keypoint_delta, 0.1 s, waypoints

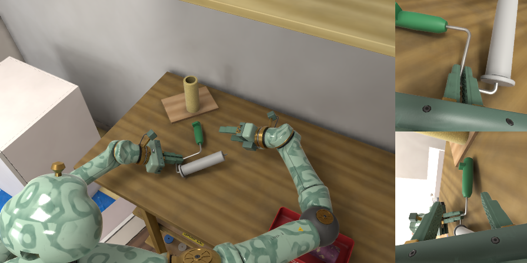R 55 894 746, -76 42 49, 56 82 16, 62. L -121 977 708, 84 51 20, 23 1 -97, 6. Base. Camera 1778, -4 76 65, 100 6 0

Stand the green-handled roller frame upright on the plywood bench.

R514497488498506491482517445 L500501500499500506502500495 B500500500
